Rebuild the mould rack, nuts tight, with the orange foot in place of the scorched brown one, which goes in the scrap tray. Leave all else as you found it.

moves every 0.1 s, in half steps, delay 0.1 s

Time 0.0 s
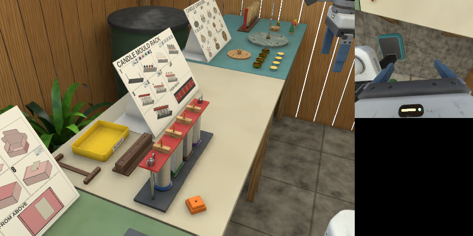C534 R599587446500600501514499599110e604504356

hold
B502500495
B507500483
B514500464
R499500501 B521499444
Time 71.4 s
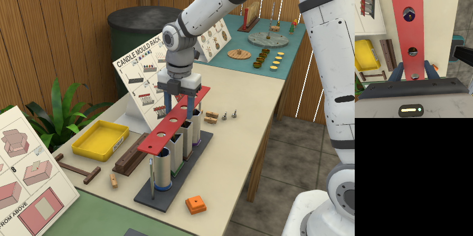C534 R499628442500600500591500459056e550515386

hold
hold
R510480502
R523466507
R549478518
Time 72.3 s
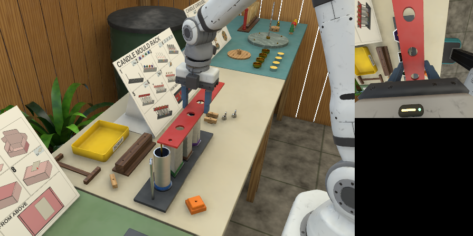C534 R514627448500600500591500459056e557513386

R574572526
R562584522
R551590517
R538598514
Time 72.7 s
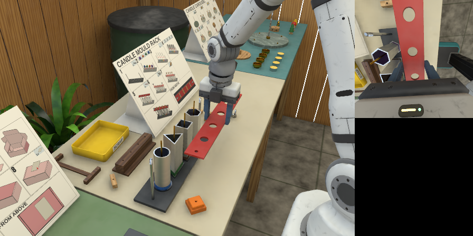C534 R530643454500600500591500459056e559517396

R527600509
R516600504
R508592501
R504568502
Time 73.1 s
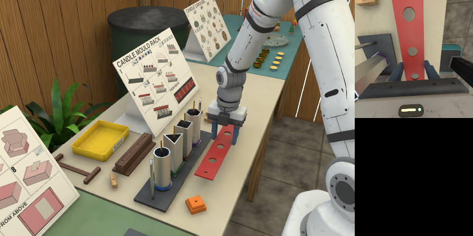C534 R537667456500600500591500458056e555530413

R502540501
R501520498
R501512498
R500506500
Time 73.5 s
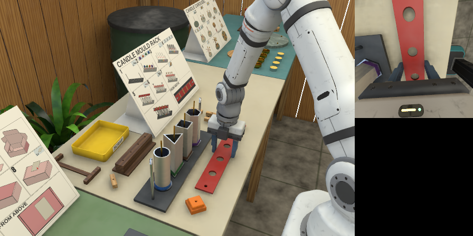C534 R537676456500600501591500458056e554534417

R500504500498500499500
hold
hold
R500506500498500499514
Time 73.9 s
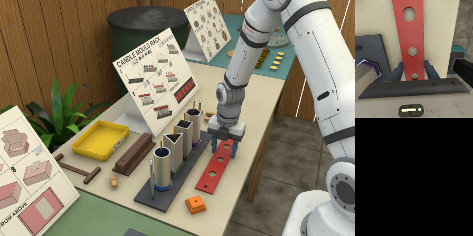C534 R537676456500600500591500459056e554534417

R500506500498500499511
hold
R498506499
hold
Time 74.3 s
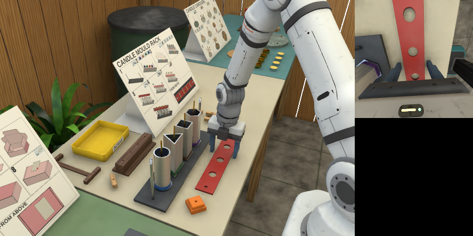C534 R537676456500600500591501459067e554534417

hold
hold
hold
R501474498
R499440497498496499500
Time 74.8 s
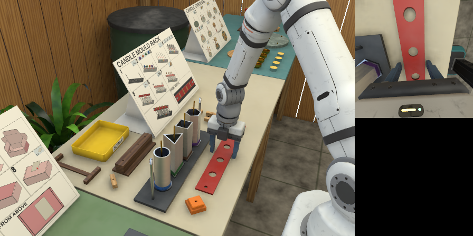C534 R537674456500600500591500459067e555533416

R494410498500490500500
R488398497500486500489
R479394498500476500500
R474396496500464500500
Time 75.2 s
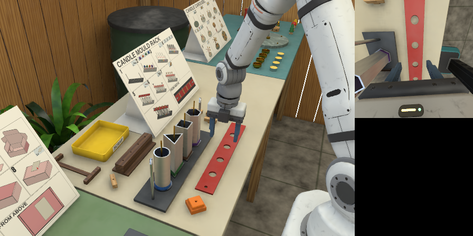C534 R535653456500600500595500470063e559521403

R464402494498450499500
R453410493498438499500
R447428493500430500500
R445444492500428500500
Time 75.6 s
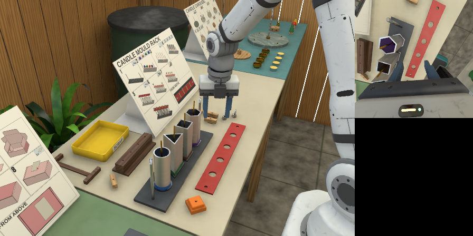C534 R525633454500600500599500514056e559515392

R445458492498426499500
R443470491498426499500
R443482491499426502500
R445494492499426502500
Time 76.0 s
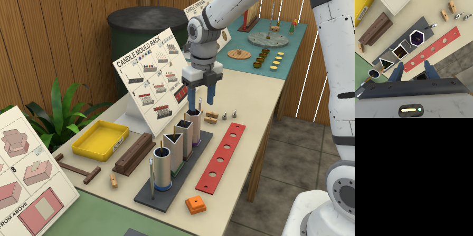C534 R513626452500600500576500564056e555514389

R450518494500432500500
R457542493500444500500
R472556495499464502500
R488556497499482502500
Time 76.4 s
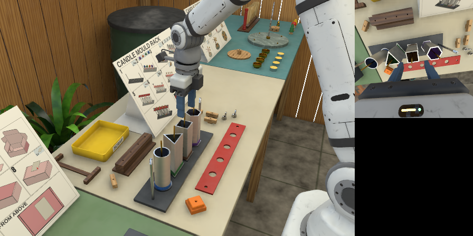C534 R504634451500600500544500590056e549518393

R497534501
hold
R501500498
R501500498
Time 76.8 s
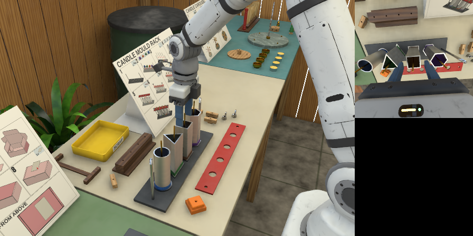C534 R503638451500600500541500591056e547520395

R500504500
R500518500
R501534498
R500538500
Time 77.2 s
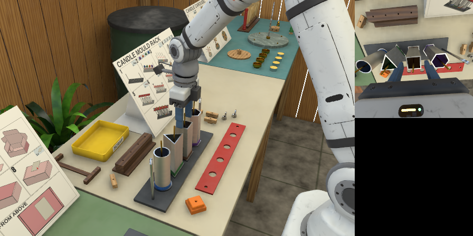C534 R503642451500600500542500591056e546522396

R500532500
R501520498
R501510498
hold
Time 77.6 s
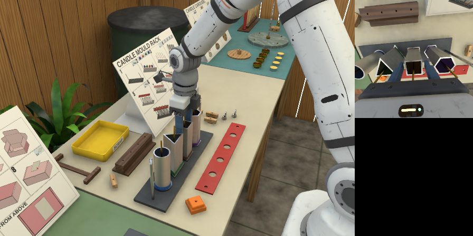C534 R503647451500600500542500591056e545523398

hold
R500500500500500500460
R500500500500500500460
R500500500500500500460
R499500502500500500460
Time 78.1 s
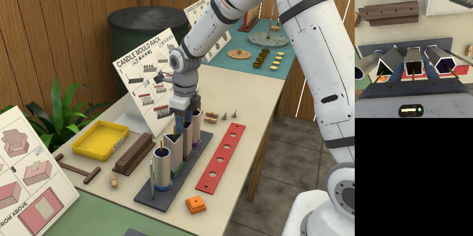C534 R503647451500600500542500591045e544524398

R500500500500500500460
R500500500500500500490
R500500500500500500490
R500500500500500500490
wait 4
R500474500
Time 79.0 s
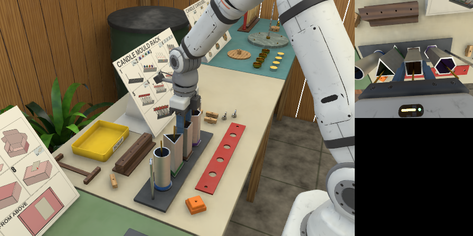C534 R503647451500600500542500591041e544524398

R500446500
R500424500
R501414498
R500410500
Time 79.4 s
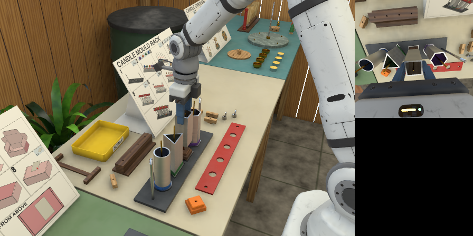C534 R503632451500600500542500591041e549518392

R500408500
R500410500
R500414500
R500430500
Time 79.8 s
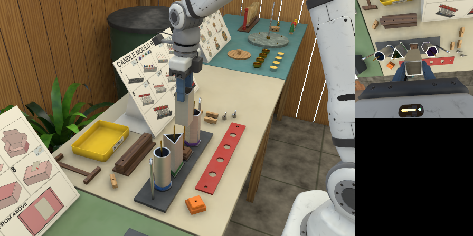C534 R503613451500600500542500591041e555513385

R500448500
R499472502
hold
hold
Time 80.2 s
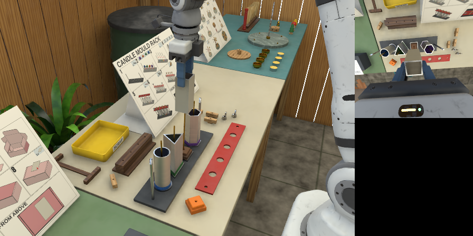C534 R503606451500600500542500591041e556512383

hold
R504486517
R505478539
R508486568
R512500592
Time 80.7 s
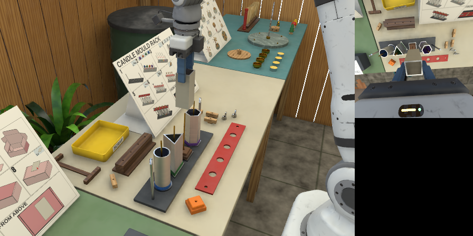C534 R504603455500600500541500591041e556512385

R513512603
R516520602
R515530599
R513542594
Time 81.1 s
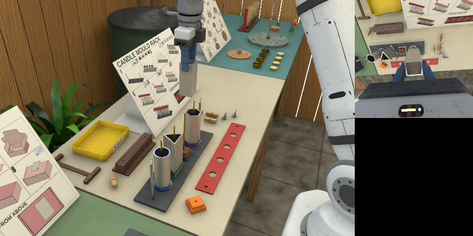C534 R507605476500600499541501591041e553521399

R511558587
R511568578
R509580567
R506590552
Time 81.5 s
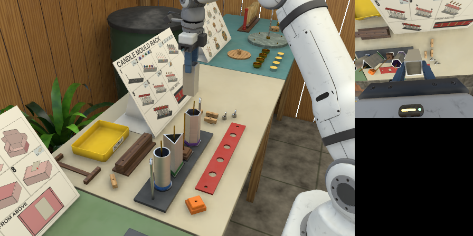C534 R510619497500600499542501591041e549538418

R504598538
R503600525
R503598514
R501590507
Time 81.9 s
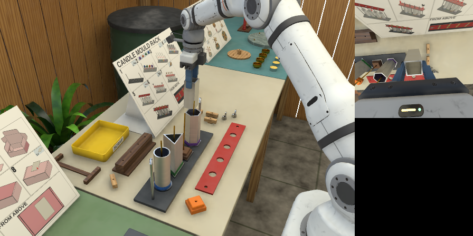C534 R511641504500600500542500591041e547550427

R501568503
R500542500
R501518498
hold
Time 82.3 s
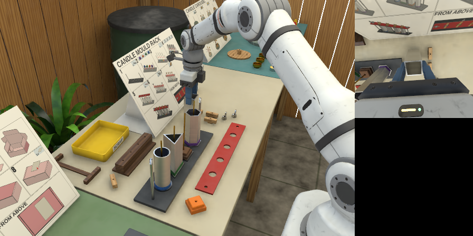C534 R511654505500600500542500591042e546554429

hold
R500504500500500500515
R500504500500500500511
hold
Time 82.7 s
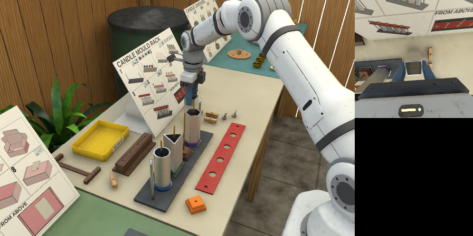C534 R511654505500600500542500591044e546554429

hold
hold
hold
hold
R499466497
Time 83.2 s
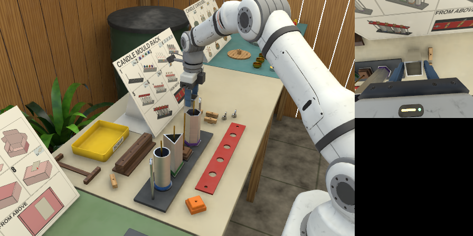C534 R511654505500600500542500591052e546554429

R499430493
R499406482
R496402468
R492408447
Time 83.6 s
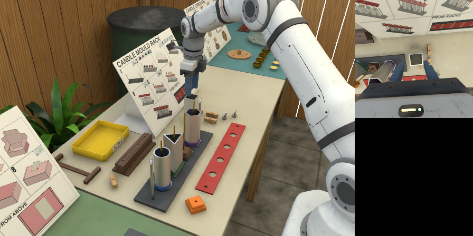C534 R511636501500600500542500591052e548544423

R489422428500500500472
R489444413
R488464400498500499500
R486484392
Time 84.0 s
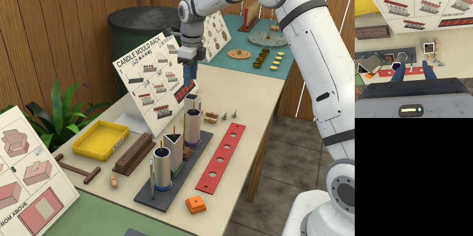C534 R508623483500600501542500591037e550528408

R484500392
R484512392
R485520396
R489520413
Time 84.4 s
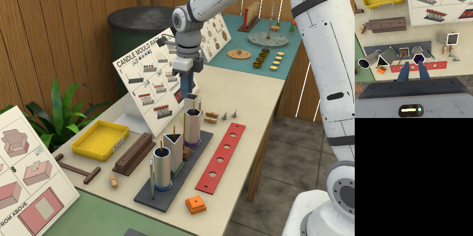C534 R504625460500600500542500591024e551519394

R492518436
R495512465
R498504488
hold
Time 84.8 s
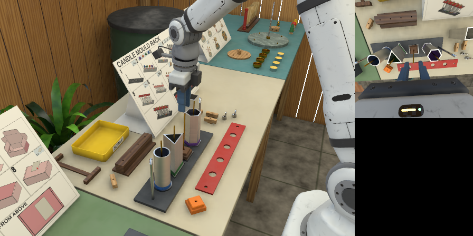C534 R503628451500600500542500591024e550517390

hold
R500520500
R500542500
R500548500
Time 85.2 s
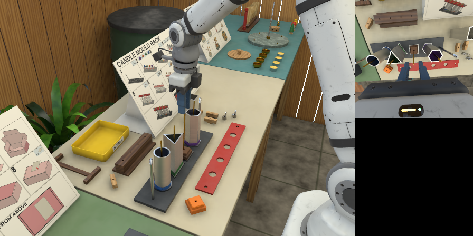C534 R503632451500600500542500591024e549518392

R500540500
R500524500
R500510500
hold
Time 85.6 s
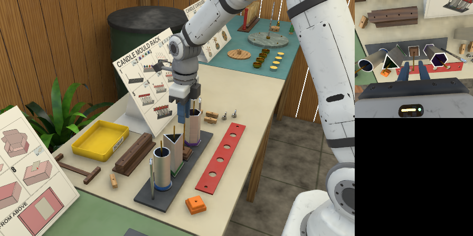C534 R503638451500600500542500591024e547520395

hold
R500500500500500500476
hold
hold
hold
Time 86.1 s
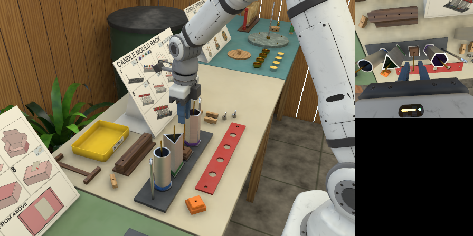C534 R503638451500600500542500591014e547520395

hold
hold
hold
hold
R500484500
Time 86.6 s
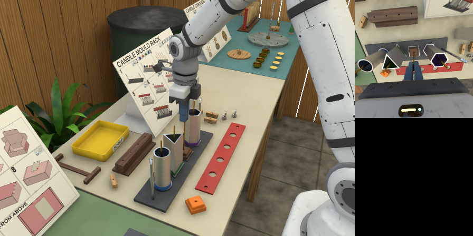C534 R503638451500600500542500591003e547520395

R500468500
R500464500
R500470500
R500482500
